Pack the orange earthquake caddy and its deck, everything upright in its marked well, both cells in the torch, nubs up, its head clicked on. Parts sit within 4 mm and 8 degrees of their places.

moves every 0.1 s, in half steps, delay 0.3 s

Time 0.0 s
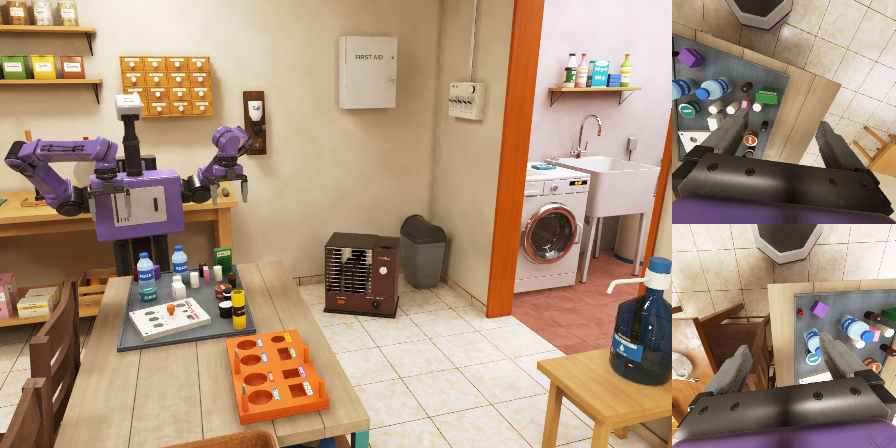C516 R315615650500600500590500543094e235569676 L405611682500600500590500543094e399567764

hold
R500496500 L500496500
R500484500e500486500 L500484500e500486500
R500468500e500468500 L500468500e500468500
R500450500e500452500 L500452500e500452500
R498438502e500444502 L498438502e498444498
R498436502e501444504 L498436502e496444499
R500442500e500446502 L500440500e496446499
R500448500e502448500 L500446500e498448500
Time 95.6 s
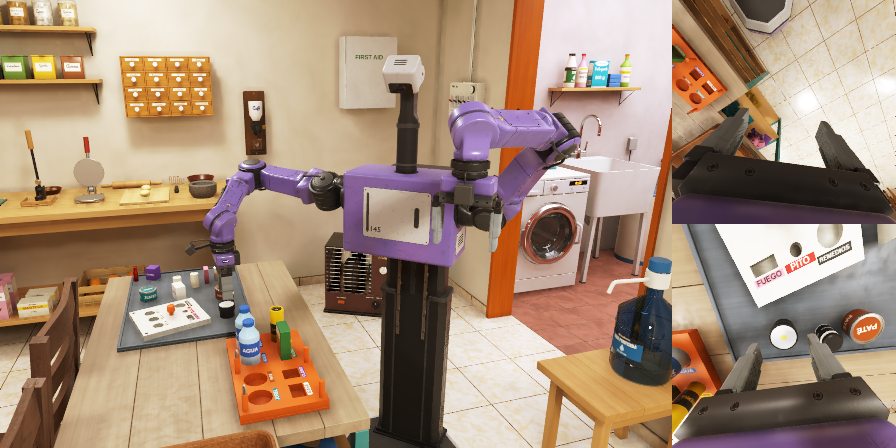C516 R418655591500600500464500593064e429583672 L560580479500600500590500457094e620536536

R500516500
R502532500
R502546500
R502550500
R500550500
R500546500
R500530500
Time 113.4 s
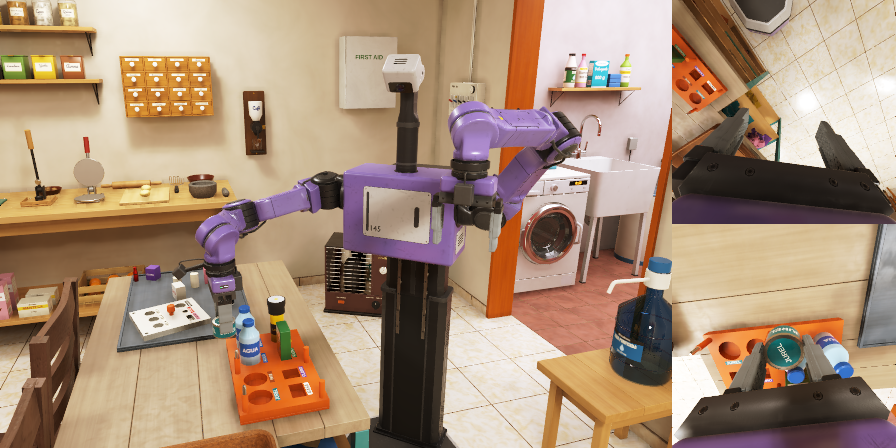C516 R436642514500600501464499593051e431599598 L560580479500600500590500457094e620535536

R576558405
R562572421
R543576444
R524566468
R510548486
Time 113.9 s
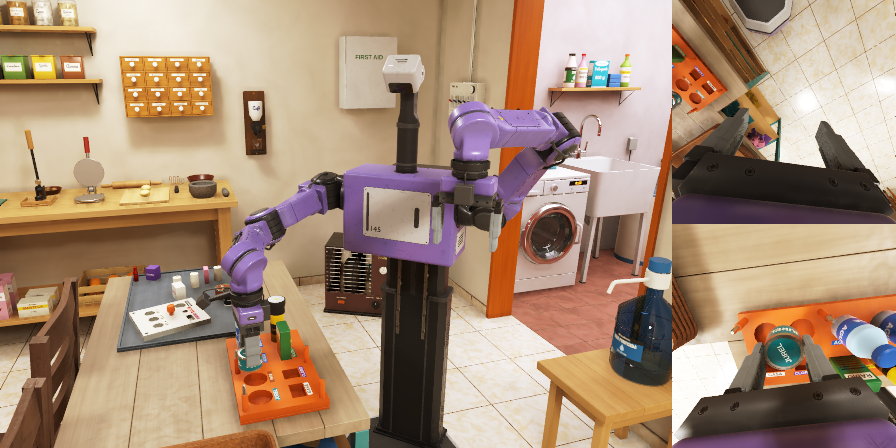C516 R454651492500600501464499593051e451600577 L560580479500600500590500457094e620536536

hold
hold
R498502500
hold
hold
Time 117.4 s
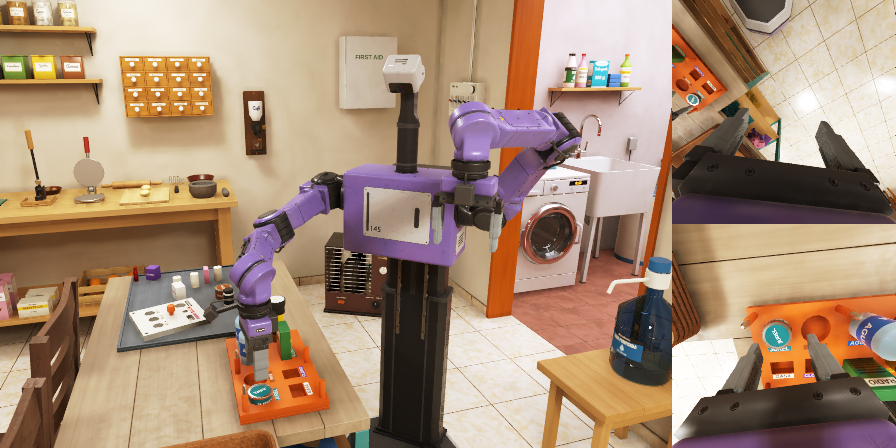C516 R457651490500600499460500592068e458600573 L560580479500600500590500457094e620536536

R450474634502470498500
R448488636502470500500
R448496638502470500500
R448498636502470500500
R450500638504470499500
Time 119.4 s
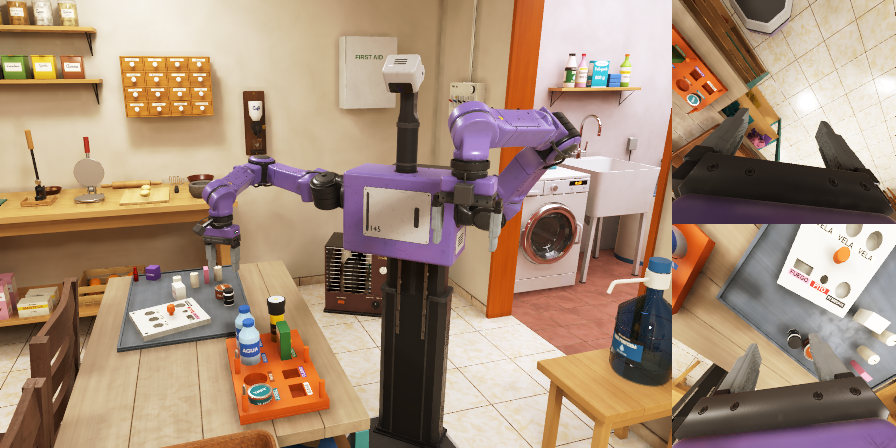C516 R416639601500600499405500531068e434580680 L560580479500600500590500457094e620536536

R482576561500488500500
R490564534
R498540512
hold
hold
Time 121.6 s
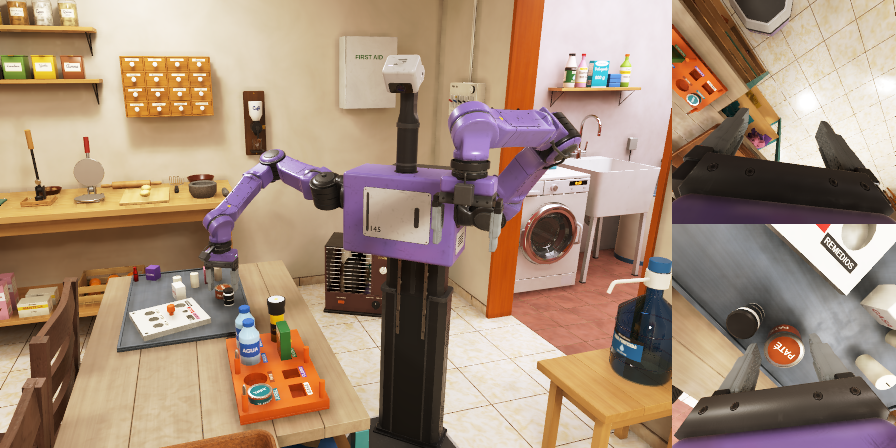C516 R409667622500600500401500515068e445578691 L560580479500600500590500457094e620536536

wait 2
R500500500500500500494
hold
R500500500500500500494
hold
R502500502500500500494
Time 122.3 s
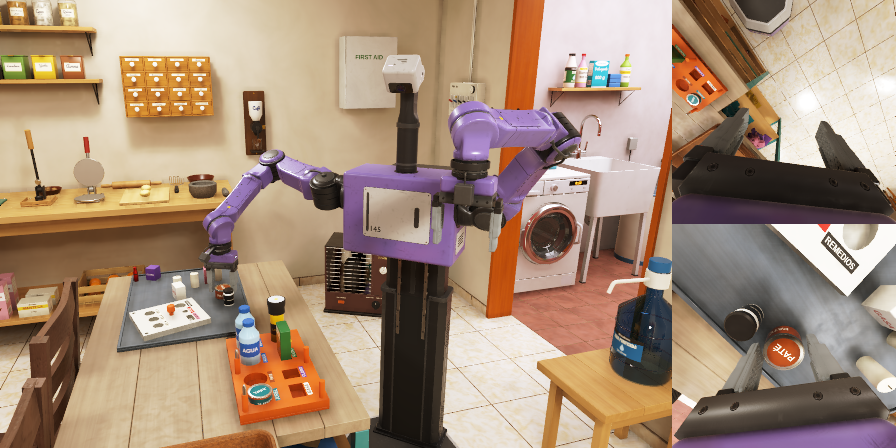C516 R409667622500600500401500515062e444578690 L560580479500600500590500457094e620536536

hold
R500500500500500500496
R500500500
R500480498500500500494
R501448496
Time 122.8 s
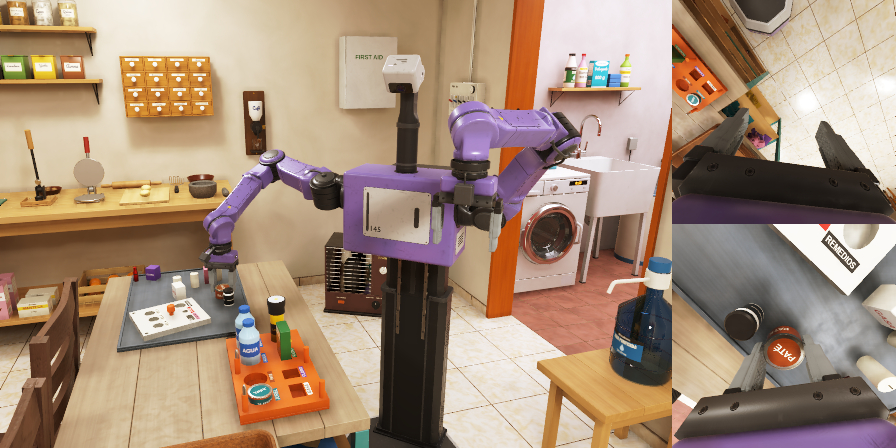C516 R409667622500600500401500515051e444578690 L560580479500600500590500457094e620536536

R504412485
R510388468
R516382443502496500500
R525392418e463496469
R530410397500492498500
R534430382500492498500
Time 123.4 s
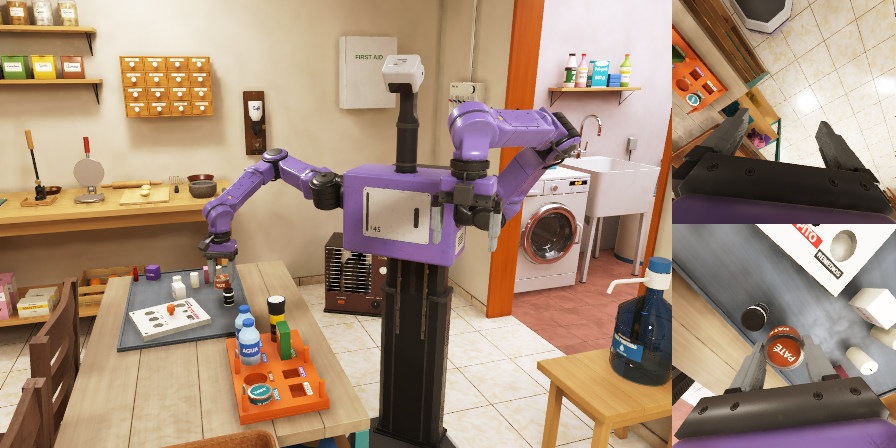C516 R409656620500600500401500515051e447577692 L560580479500600500590500457094e620536536

R539446374500492498500
R542458367500492500500
R544468365498492500500
R546478364498492500500
R546484364498492500500
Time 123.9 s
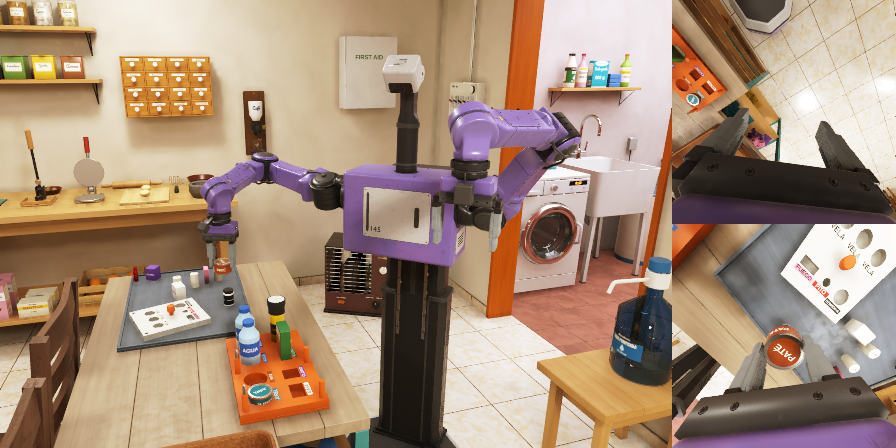C516 R416637599500600500401500510051e435579681 L560580479500600500590500457094e620536536

R548490364500492500500
R548494364500492500500
R550498364498492500500
R552498364498492502500e498530355
R552498366498490502500e511524357
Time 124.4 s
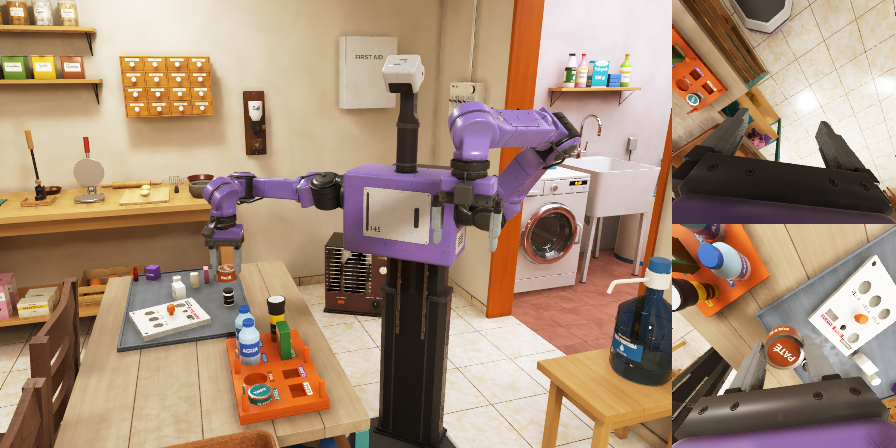C516 R424632574500600500400500505051e421591653 L560580479500600500590500457094e620536536

R552498366498490500500
R552500366498490500500
R552500366498492500500
R555500367498492502500
R553512372498492500500
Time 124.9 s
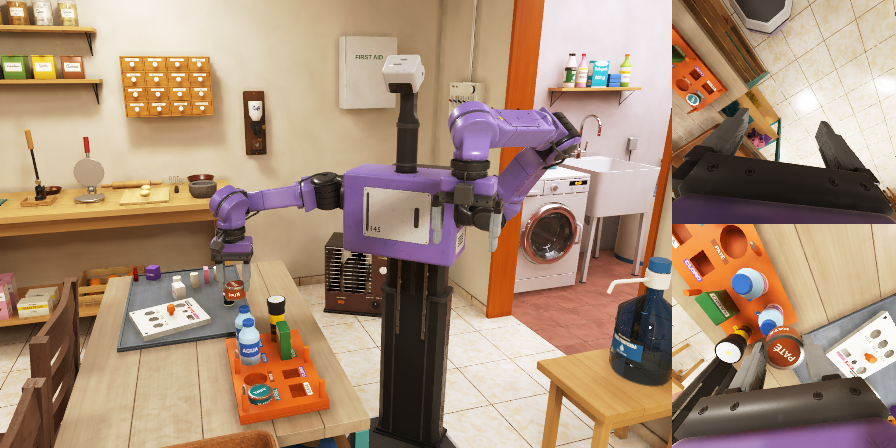C516 R435631545500600501400500499051e421597622 L560580479500600500590500457094e620536536

R552532378498492500500
R542564395498492500500
R532598421
R519618449e544560466
R510622472496498501500e530568486
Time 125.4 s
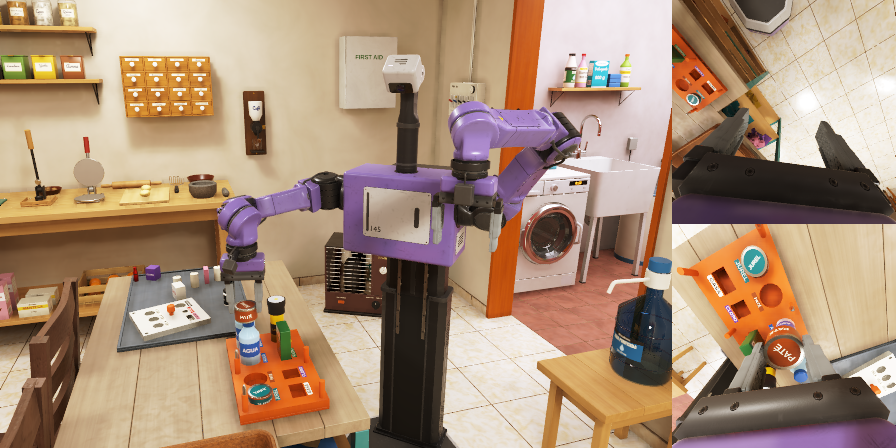C516 R448633514501600501400501492051e433596594 L560580479500600500590500457094e620536536

R502606488
R499580496
R498552500
hold
hold
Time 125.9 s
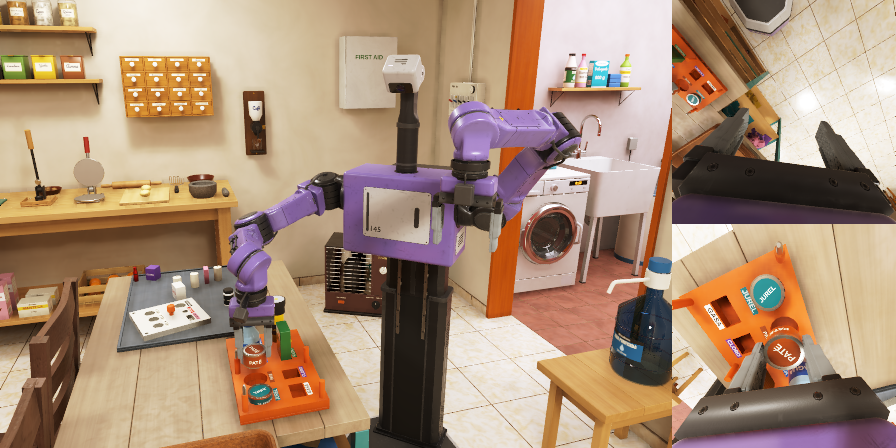C516 R454655503500600500401500490051e443606586 L560580479500600500590500457094e620536536

hold
hold
hold
hold
hold
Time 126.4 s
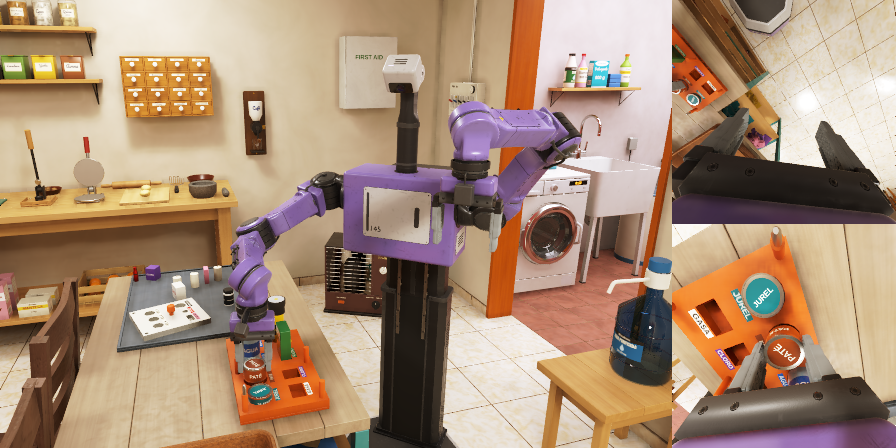C516 R453661503500600499401500489051e443610586 L560580479500600500590500457094e620536536

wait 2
R500506500
R500512500
R500518502
R500520502
R500524500
R500526500
R500520500
hold
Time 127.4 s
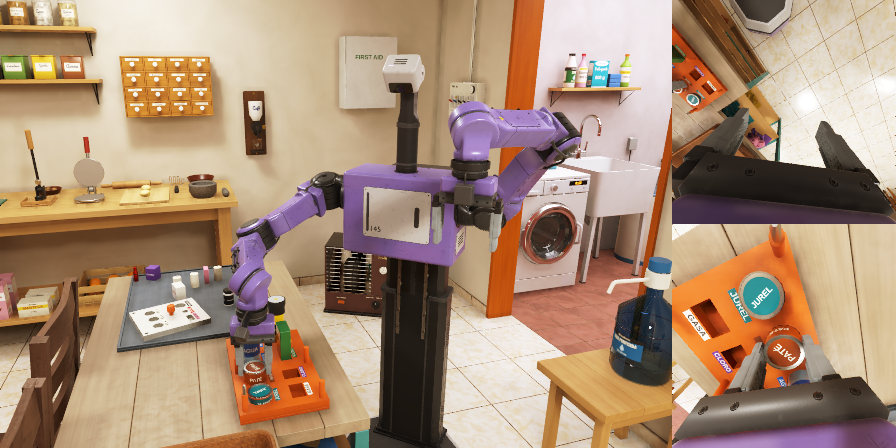C516 R453664503500600499401500489051e444611586 L560580479500600500590500457094e620536536

hold
hold
hold
R500500500502500500510
hold
hold
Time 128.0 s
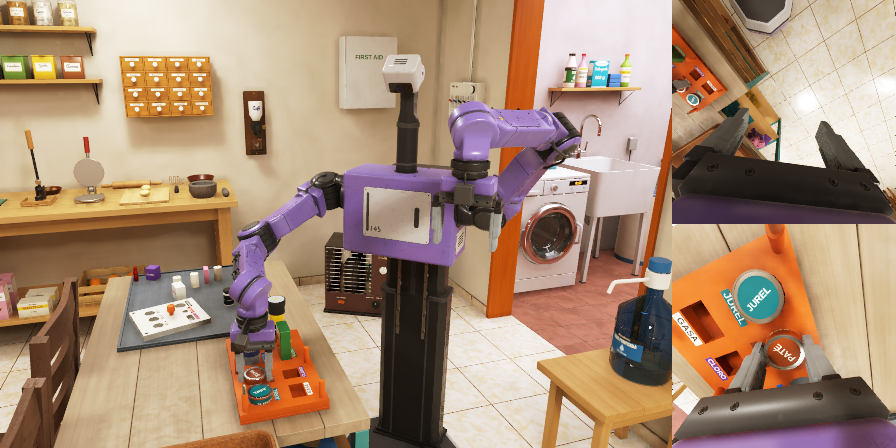C516 R453668503500600499401500489051e444612587 L560580479500600500590500457094e620536536

hold
R500482502
R498450502
R495412507
R490384515500498500500
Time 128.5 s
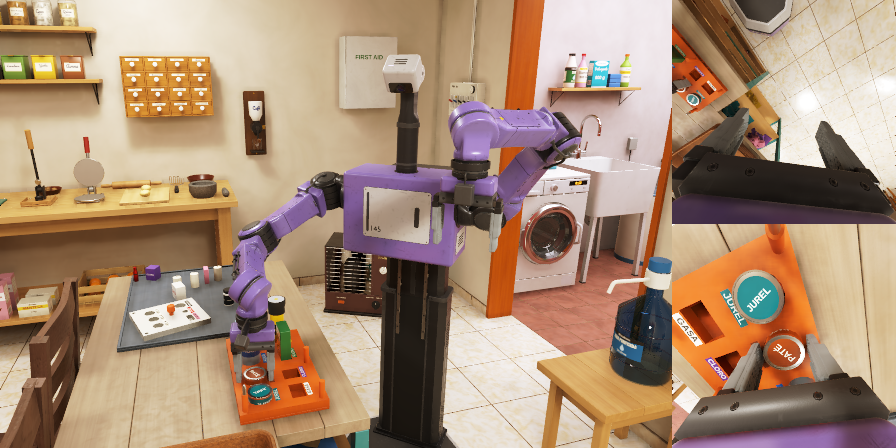C516 R453668503500600500401500489061e445612586 L560580479500600500590500457094e620536536

R480376533500496500494e461446524
R465382555500494500500
R450410577500490500500
R435446598500488500494
R425476613502486500500
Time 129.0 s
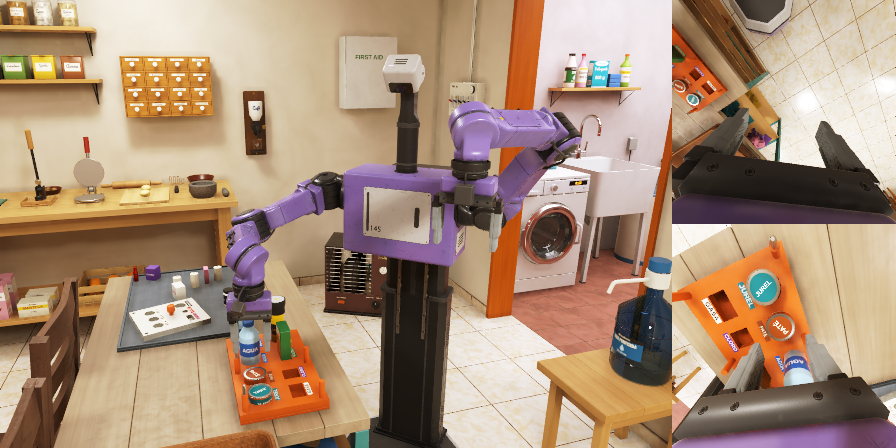C516 R451648506500600500401500488055e440604588 L560580479500600500590500457094e620536536

R422494620502486500497
R420500622502486500500
R422502622502486500500e461498625
R422500622502486500500
R422500622502486500500
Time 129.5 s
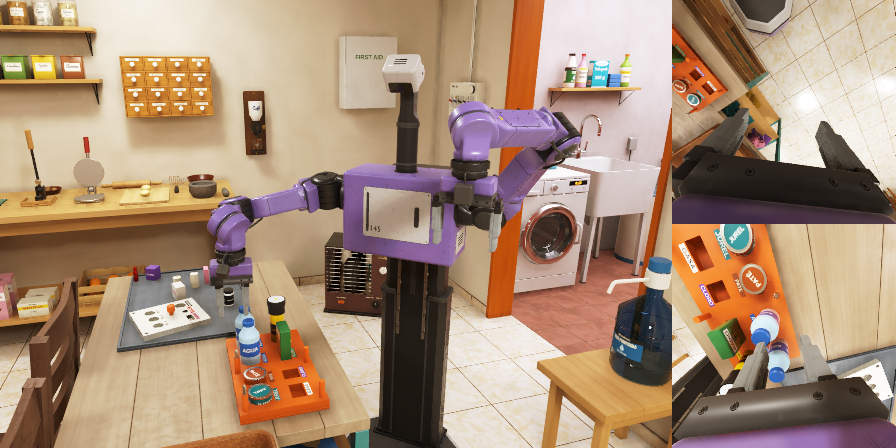C516 R438638524500600499402499480046e426598607 L560580479500600500590500456094e620536536

R420500620502486500500
R420502622502486500500
R420500620502486500500
R422500620502486500500
R422500620502486500500
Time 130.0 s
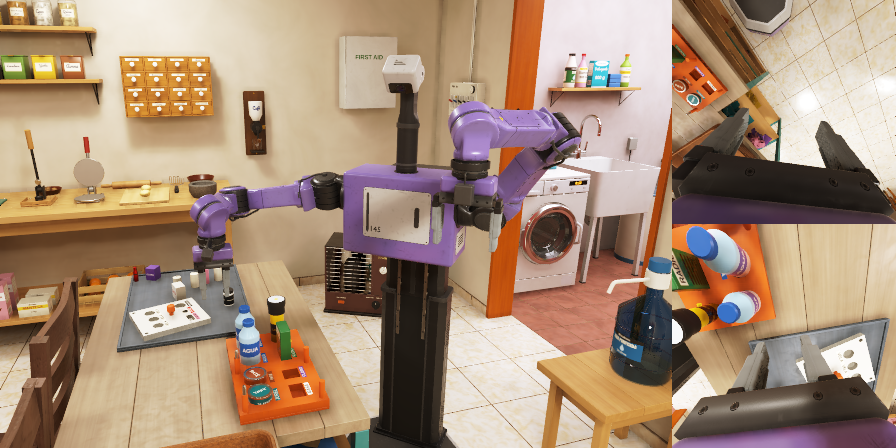C516 R420638552500600499405499469046e420596633 L560580479500600500590500457094e620536536

R422500620502486500500
R422500620500486500500
R422500620500486500500
R422500620500486500500e536466574
R424504619502486500500
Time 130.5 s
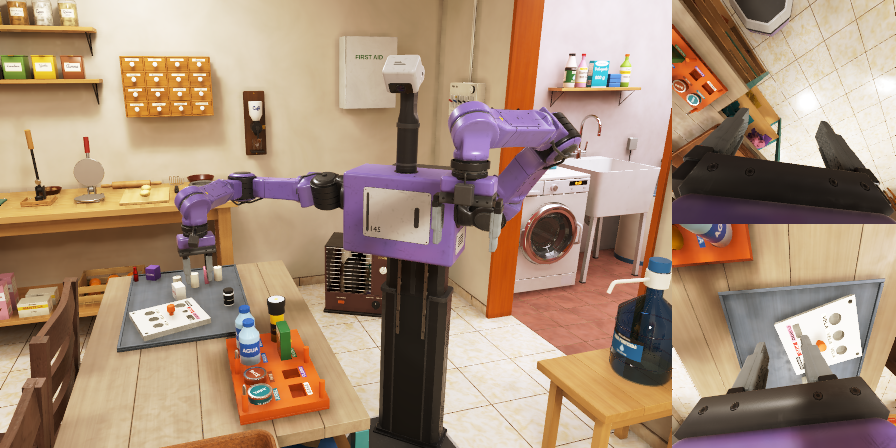C516 R403639577500600500409500459046e422590657 L560580479500600500590500457094e620536536

R423508618502486500500
R423518618502486500500
R426532611500488500500
R435552600500488500500
R450562576
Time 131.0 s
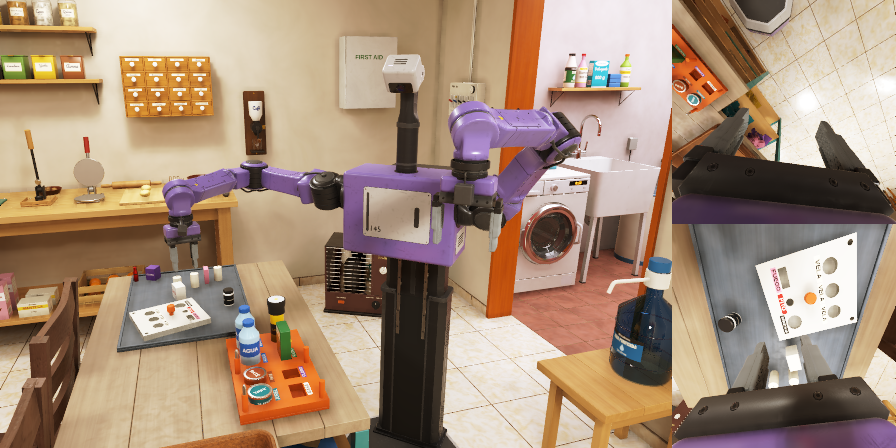C516 R386639603500600500414500450046e429583673 L560580479500600500590500457094e620536536

R468562547500494502500
R485548522
hold
R500510502
R502502500
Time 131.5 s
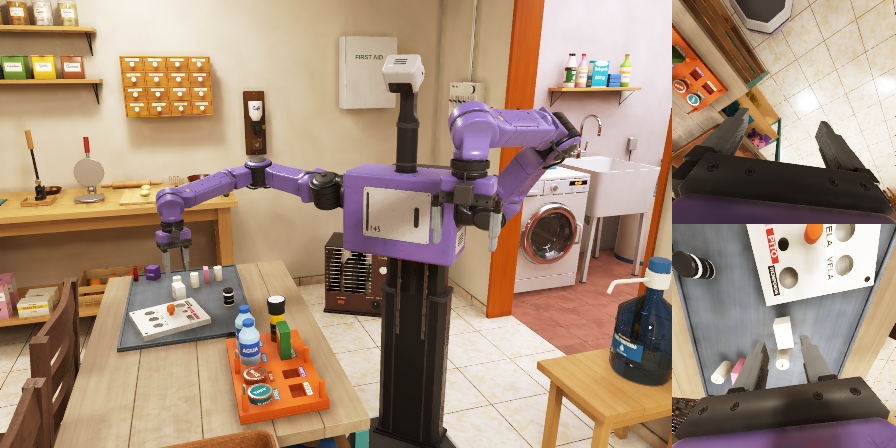C516 R374650620500600500417500444046e433582678 L560580479500600500590500457094e620536536

hold
hold
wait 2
R500516500500502500500
R500534502500504500500
R500550502
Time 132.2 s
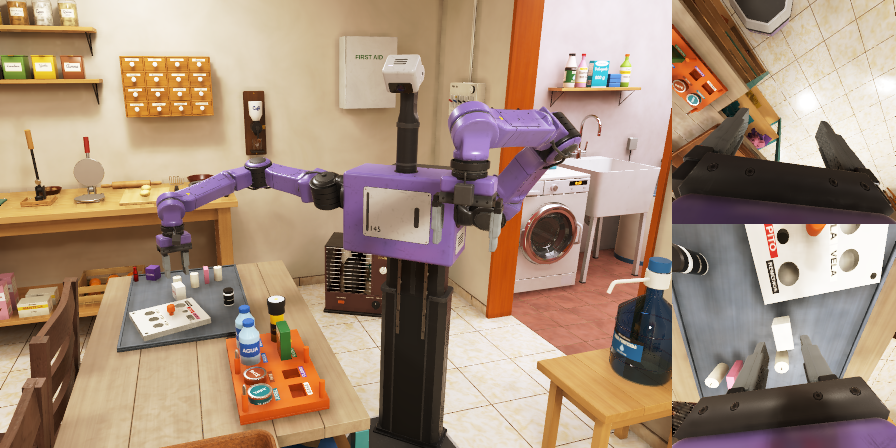C516 R374653620500600500417500444046e433583678 L560580479500600500590500457094e620536536

R500554502
R500554500500502500500e490500485
R500548502e490502487
R500534502
R500516500500500500500
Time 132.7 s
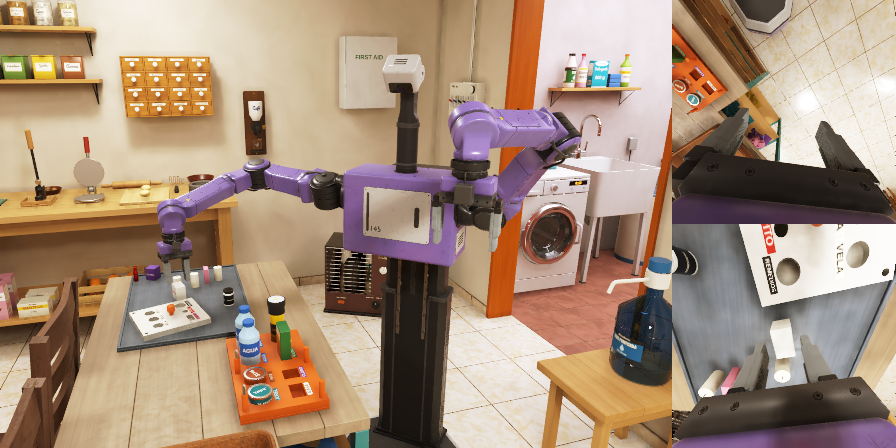C516 R374660620500600500416500445046e432584677 L560580479500600500590500456094e620536536

hold
hold
hold
hold
hold
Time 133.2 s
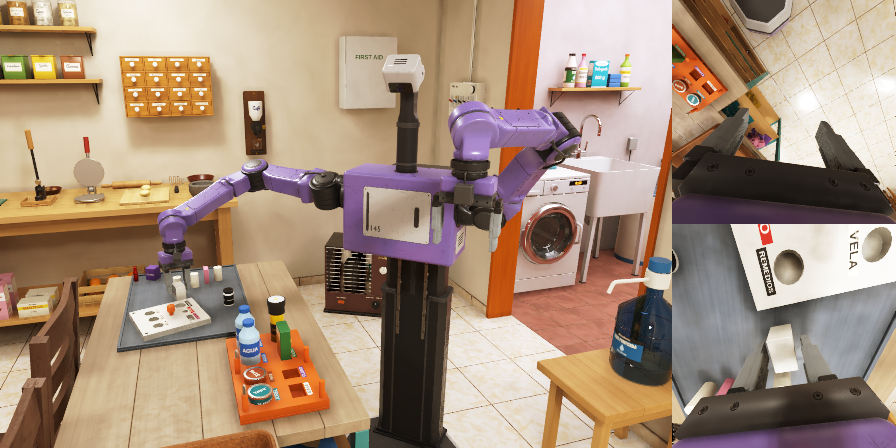C516 R374666621500600500416500446046e431584676 L560580479500600500590500457094e620536536

R500500500500500500497
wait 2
R502500500500500500497
hold
R500498500500500500497
R500498500
R500498500500500500497
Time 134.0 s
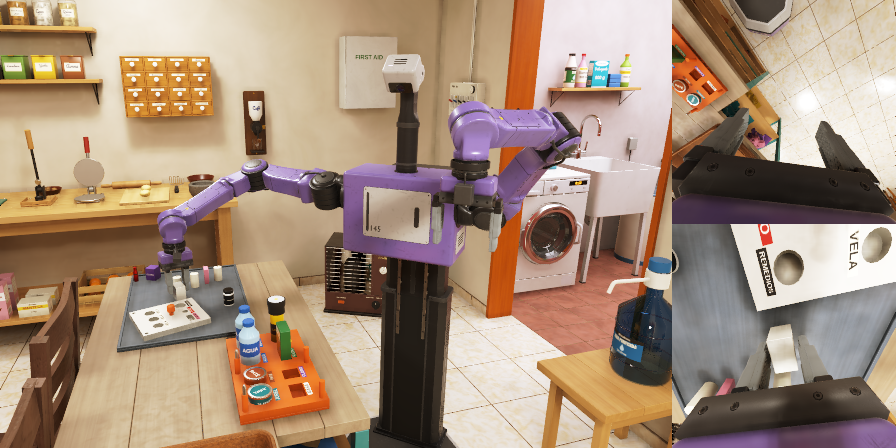C516 R374666621500600500416500446040e431584676 L560580479500600500590500457094e620536536

hold
R500500500500500500497
hold
hold
R502482500500500500497
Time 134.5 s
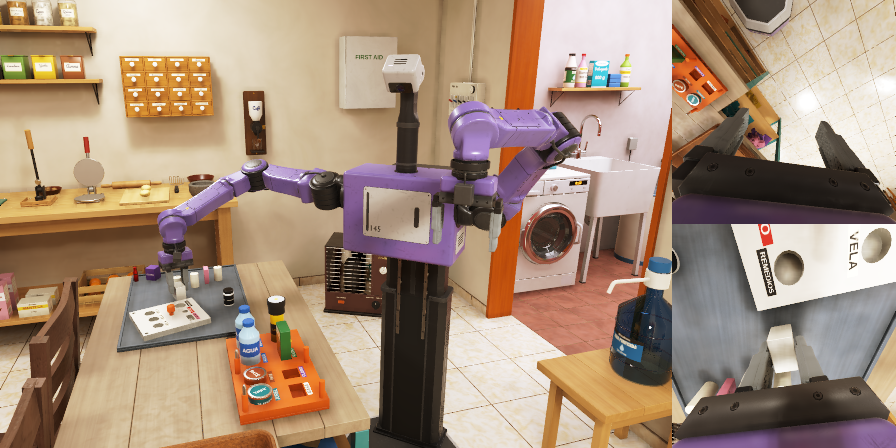C516 R374666621500600500416500446031e431584676 L560580479500600500590500457094e620536536

R502452498
R509416489
R519392477
R535386459500502500500
R550394439500504500500
R562412421500506500500
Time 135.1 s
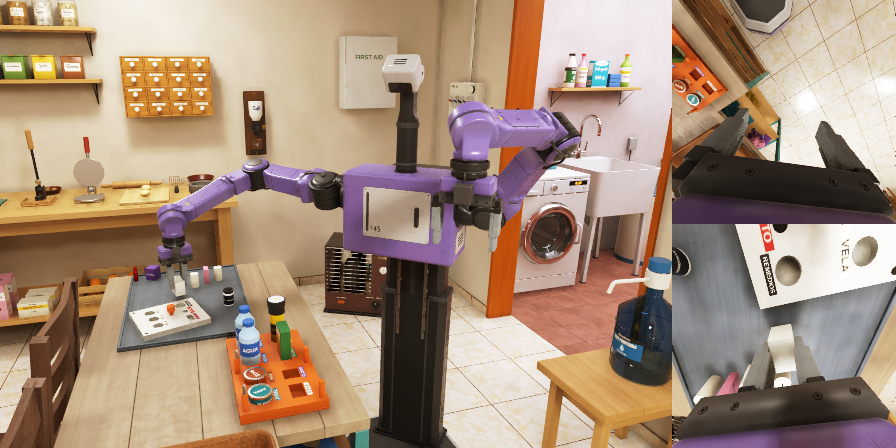C516 R374660620500600500416500446029e432583677 L560580479500600500590500457094e620536536

R572428409500506500500
R577444403500506498500
R583456398500506498500
R585468396500506498500
R586476393500506500500
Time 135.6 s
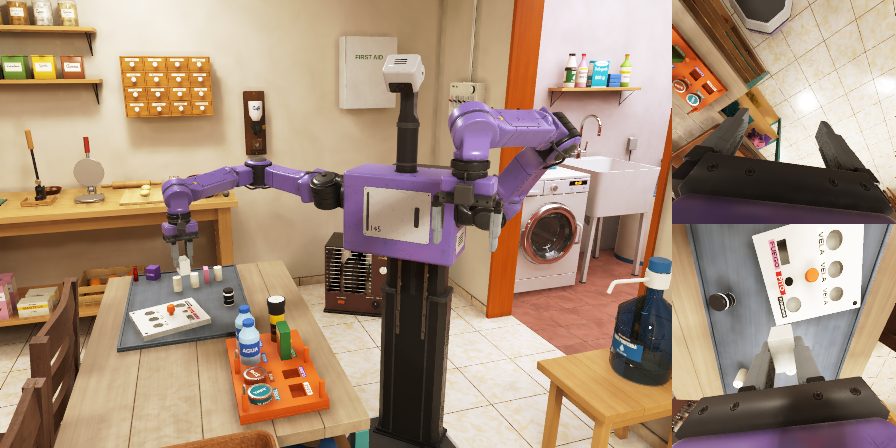C516 R385639607500600500415500448029e432582677 L560580479500600500590500457094e620536536

R584482394500506500500
R586488391500506500500
R586492391500506500500e469530407
R586496391500508500500e472536401 Le498502500
R586498393e478536396
